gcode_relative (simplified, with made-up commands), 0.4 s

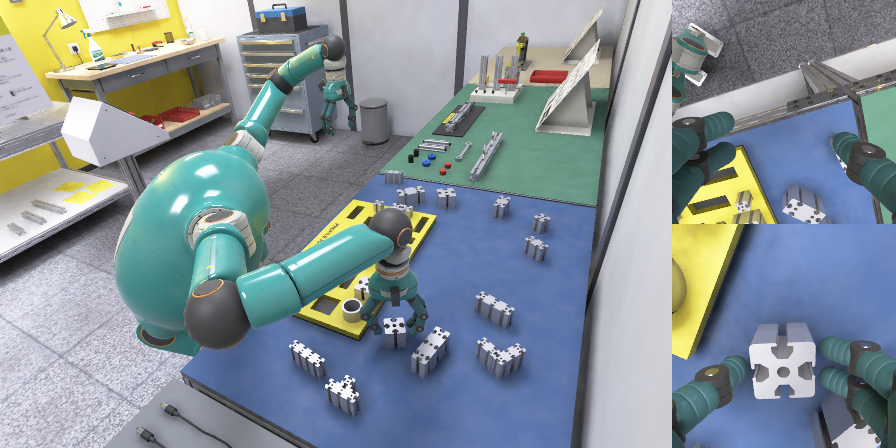R 429 -416 39, 0 0 -100, 99 -11 0, 49, tips 0 -34 145, 12 32 146, -12 32 146. L 421 286 210, -1 0 -100, 84 54 -1, 67, tips 0 43 145, 12 -41 147, -12 -41 147. Base. Camera 317 -961 655, 3 84 -55, 99 -11 -11

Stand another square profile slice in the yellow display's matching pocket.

T1 G91 G1 X0.0 Y0.0 Z0.0 A0.0 B0.0 C0.0 S33.8
T1 M100 (thumb) 0.0 9.1 -1.0
T1 M100 (index) 0.0 -7.5 -0.5
T1 M100 (middle) 0.0 -7.3 -0.5
T2 G91 G1 X0.0 Y0.0 Z0.0 A0.0 B0.0 C0.0 S67.1
